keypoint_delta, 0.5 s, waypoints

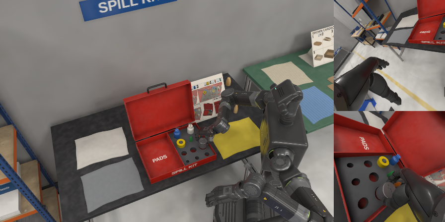R 157 1397 1086, -1 100 0, -84 0 54, 43, tips 15 16 124, 23 73 125, 6 74 126, -10 43 56, -22 42 51. L 183 1148 562, 0 100 0, 98 0 -19, 96, tips 15 12 123, 21 -106 124, 4 -106 125, -13 -107 122, -28 -104 102. Base. Camera 1484, -4 71 70, 100 5 0

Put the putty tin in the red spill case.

R500513500486500508512500492t502527494i499487498m500487496r500500500l501500500 L500500500 B500500500
